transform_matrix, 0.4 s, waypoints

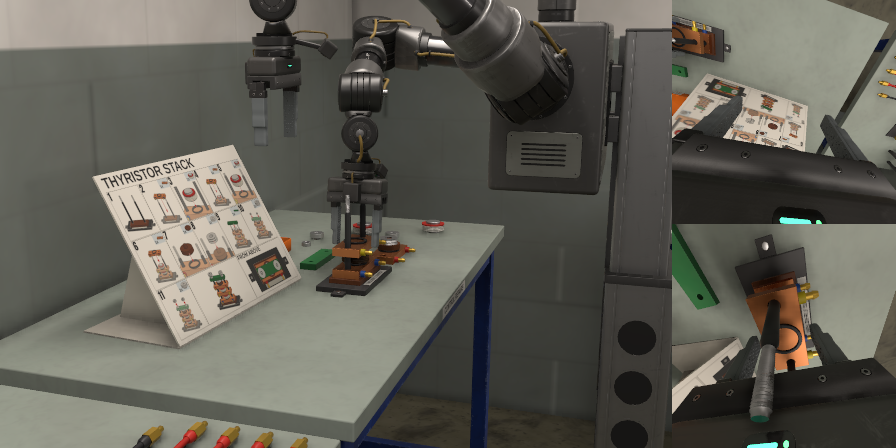R 414 0 86, 0 11 -99, -100 2 0, 70. L 449 311 328, 0 0 -100, 0 100 0, 110. Base. Camera -77 1574 487, 31 -92 -22, -95 -32 0
right matrix: -0.023 -1.000 0.004 0.414 -0.993 0.023 0.113 0.000 -0.113 -0.002 -0.994 0.086; gripper: 0.070
left matrix: -1.000 0.000 0.000 0.449 0.000 1.000 -0.001 0.311 0.000 -0.001 -1.000 0.328; gripper: 0.110
base: 0.000 0.000 0.000

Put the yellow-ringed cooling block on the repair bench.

right matrix: -0.023 -1.000 0.006 0.414 -0.993 0.023 0.114 0.000 -0.115 -0.004 -0.993 0.081
left matrix: -1.000 0.000 -0.001 0.449 0.000 1.000 0.000 0.311 0.001 0.000 -1.000 0.328
